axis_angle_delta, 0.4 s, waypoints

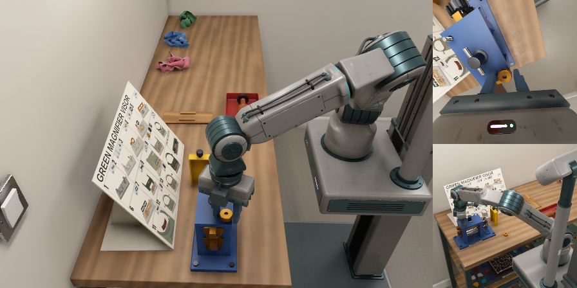R 442 385 1027, 0 0 -100, -93 36 0, 38. Base. Camera 431 913 1684, 4 -76 -65, -100 -4 -2

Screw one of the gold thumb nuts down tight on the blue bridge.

position: 0.0 0.1 -0.1; rotation: -0.06 -0.05 1.00 1.6; gripper: 4.3
base: 0.0 0.0 0.0
